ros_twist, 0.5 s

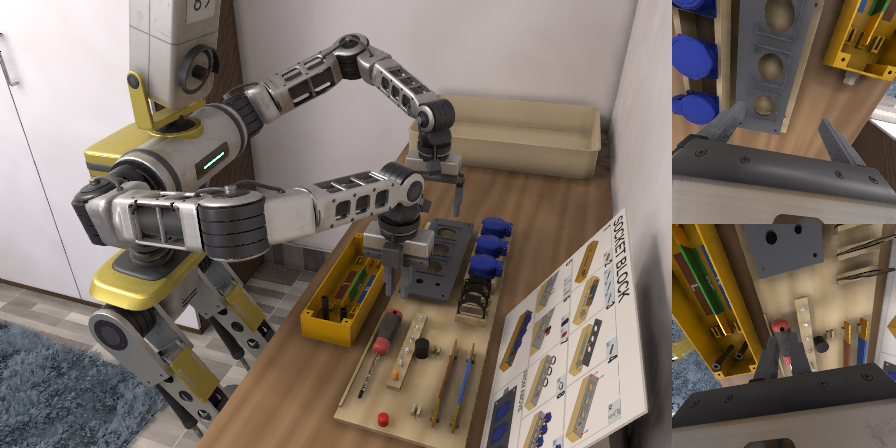R 490 -60 94, 0 0 -100, 100 -3 0, 16. L 490 241 100, 0 0 -100, -100 3 0, 103. Base. Camera 675 -836 707, -31 80 -51, 94 34 -4

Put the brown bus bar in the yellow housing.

right_twist: {linear: {x: 0.167, y: -0.167, z: -0.007}, angular: {x: 0.00, y: 0.00, z: 0.00}}
right_gripper: {position: 0.016}
left_twist: {linear: {x: 0.000, y: 0.000, z: 0.000}, angular: {x: 0.00, y: 0.00, z: 0.00}}
left_gripper: {position: 0.103}
cmd_vel: {linear: {x: 0.000, y: 0.000}, angular: {z: 0.000}}
